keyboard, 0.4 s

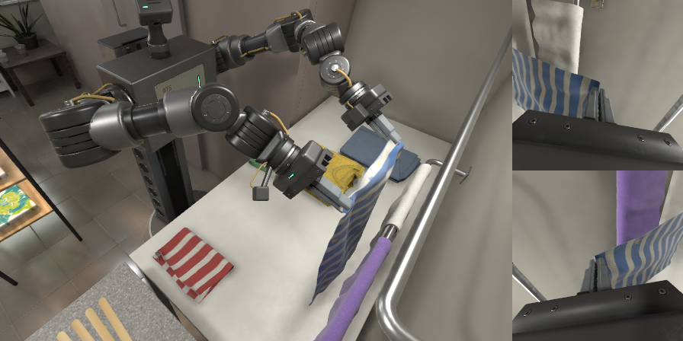R 172 388 299, 81 42 -41, -37 91 19, 3. L 334 389 492, 63 42 -65, 30 -91 -30, 2. Base. Camera 1649, 3 72 70, 100 -4 0

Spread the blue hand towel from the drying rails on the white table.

R> a24 f45 w20 i2 e1 j3 x3 L> a24 f46 w19 i3 q1 j3 x1
